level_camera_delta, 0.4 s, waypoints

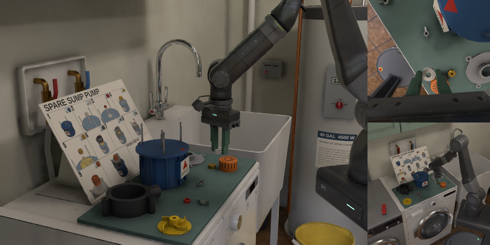R 104 424 1247, 0 100 0, -70 0 72, 29. Camera 530, 0 27 96, 100 1 0

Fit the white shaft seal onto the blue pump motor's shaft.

R417402488500500500472
